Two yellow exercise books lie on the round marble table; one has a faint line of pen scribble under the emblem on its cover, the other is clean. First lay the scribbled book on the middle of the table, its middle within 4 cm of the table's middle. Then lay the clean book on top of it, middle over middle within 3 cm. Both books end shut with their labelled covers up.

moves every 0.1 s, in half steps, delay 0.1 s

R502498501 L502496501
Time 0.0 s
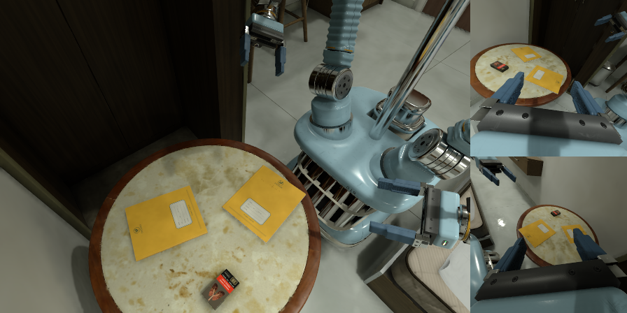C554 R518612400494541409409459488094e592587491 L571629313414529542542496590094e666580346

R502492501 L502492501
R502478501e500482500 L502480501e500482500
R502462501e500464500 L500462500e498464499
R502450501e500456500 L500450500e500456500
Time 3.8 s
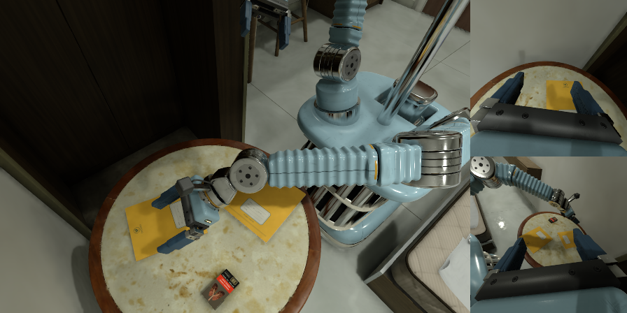C554 R518592400494541409409459488094e593567492 L459644307422557474471504596094e585603323

L503578560514494473500
L507560548511496479500
L508540533507498486500
L507520517505498491500
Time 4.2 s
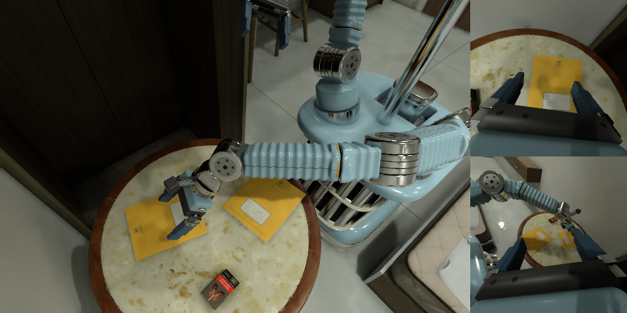C554 R518592400494541409409459488094e593567492 L459661320436573477466500594094e576612330

hold
L501496503
hold
hold
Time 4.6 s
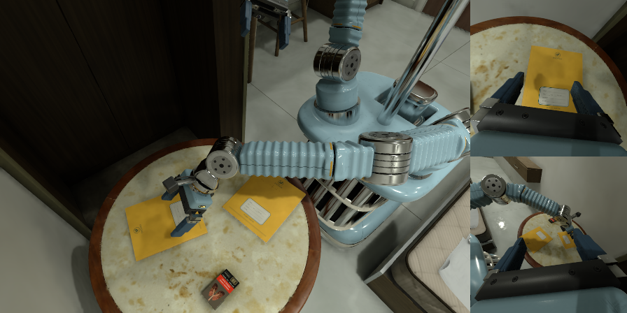C554 R518592400494541409409459488094e593567492 L460664322439576478465500594094e575614331

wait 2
L504494497
hold
L503494499
hold
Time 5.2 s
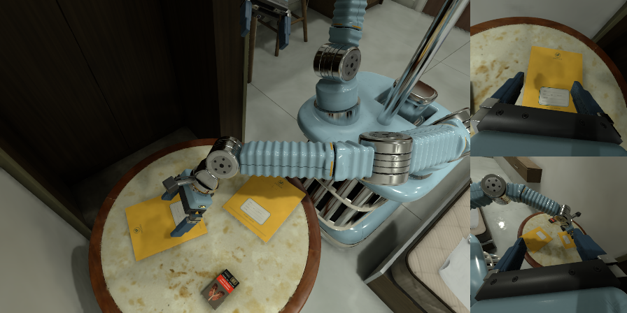C554 R518592400494541409409459488094e593567492 L460664322439576478465500594094e575614331

hold
L503496499500500500489
L502500501
L500504500500500500467
L498510499
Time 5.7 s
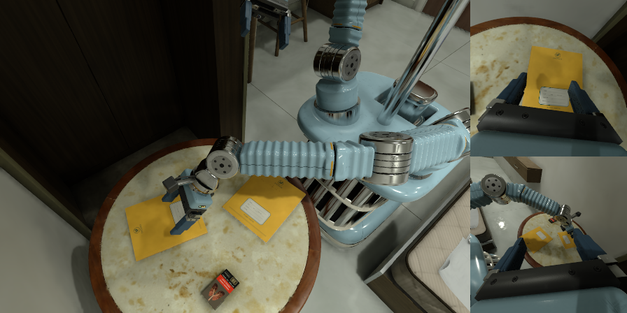C554 R518592400494541409409459488094e593567492 L460664322440576478465500594083e575614331

L496516498500500500460
L496520500500500500468
L496520500499500502460
L496522498
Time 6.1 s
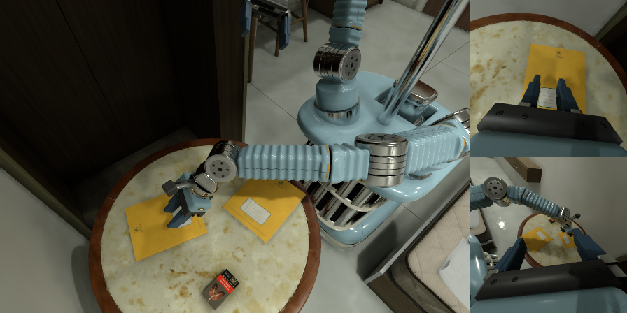C554 R518592400494541409409459488094e593567492 L459668322440577478466500594027e574616331

L496524498
L498522499
L501518498
L503514499
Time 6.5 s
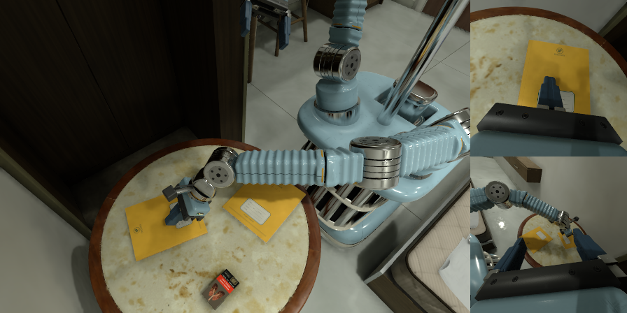C554 R518592400494541409409459488094e593567492 L458673322439576477465500594000e573619332

L502508501
L502504501
hold
L502504501501500498500
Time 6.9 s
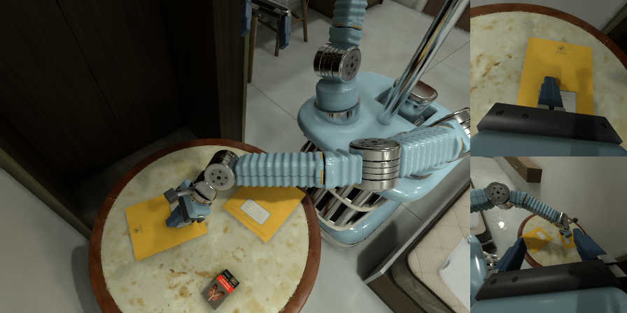C554 R519592400494541409409459488094e593567492 L458675322439576477465500594000e573620331

hold
hold
L503504517501500498500
L504504536503500495500
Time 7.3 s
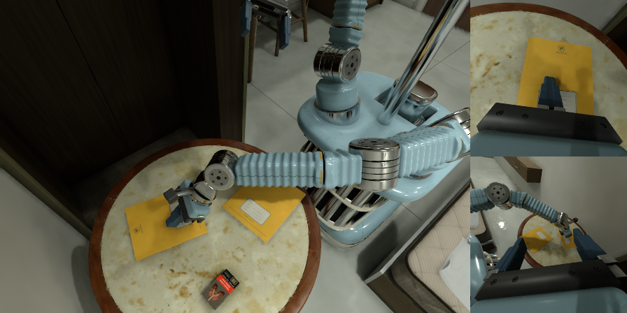C554 R518592400494541409409459488094e593567492 L458675322439576477465500594000e573620332

L510504565504500493500
L515504586505500491500
L524504599504500493500
L531504603503500495500
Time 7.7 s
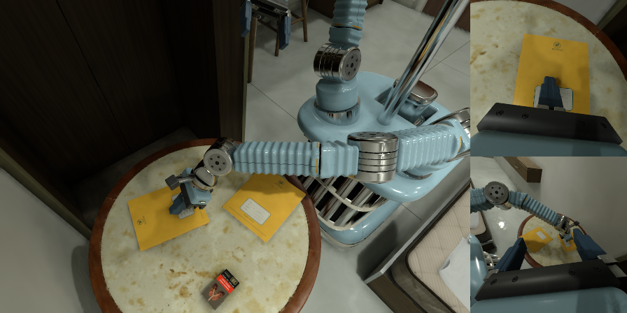C554 R518592400494541409409459488094e593567492 L459676333442579478465500594000e572618336

L536504606503500495500
L538504602
L543502600502502496500
L548502600502502496500
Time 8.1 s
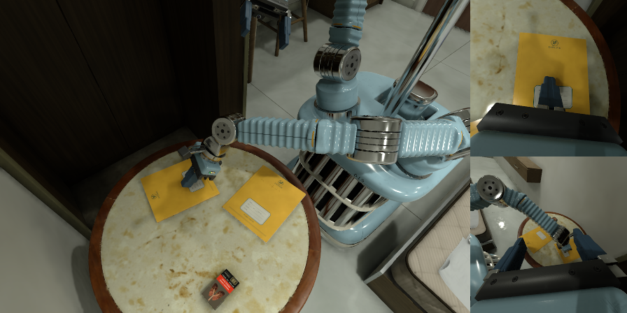C554 R518592400494541409409459488094e592567491 L465676354444580479465500594000e572610341

L547504598502500496500
L549504599503500495500
L549504594
L546502586
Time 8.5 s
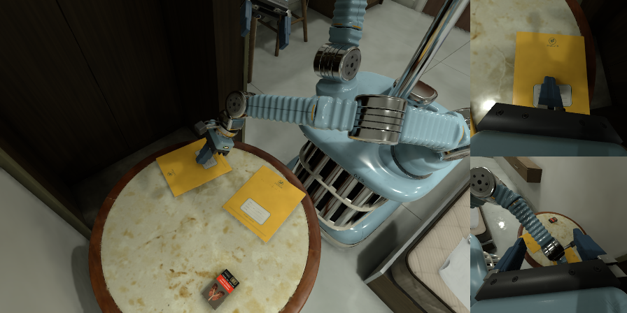C554 R518592400494541409409459488094e592567491 L475676375446581480465500594000e573603348

L538502566
L527502545
L515502523502500496500
hold
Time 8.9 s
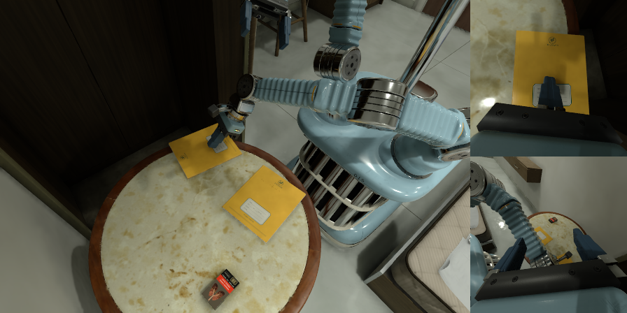C554 R518592400494541409409459488094e592567491 L482676389446582480465500594000e573600355

hold
hold
L502494501
L505484498
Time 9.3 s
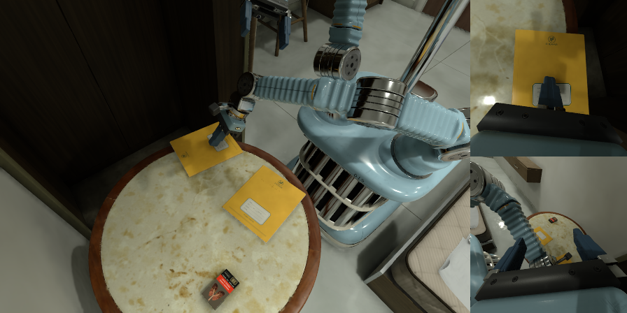C554 R518592400494541409409459488094e592567491 L483676390447583480465500594000e573600355

L514466485
L525456468500502500500
L540456448501504498500
L552458432501506498500
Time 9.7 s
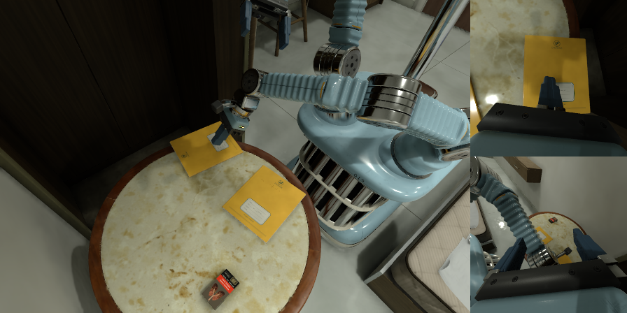C554 R518592400494541409409459488094e593567491 L486669385447583481466500594000e576596351

L558460424501506498500
L562464422500506496500
L563474420500504496500
L564484418502504496500
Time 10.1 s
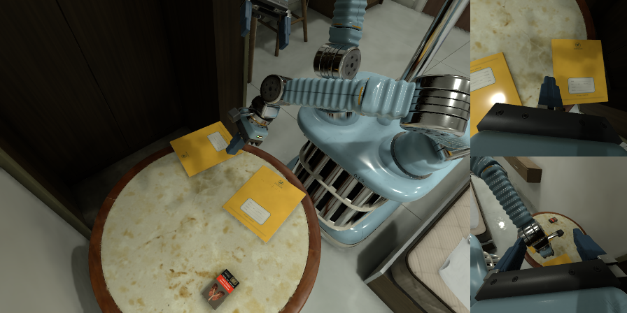C554 R518592400494541409409460488094e593567492 L498662369448584484470500595000e589586338

L565496416502506496500
L565504416500506496500
L561508419500506496500e565488452
L558508426e562492457
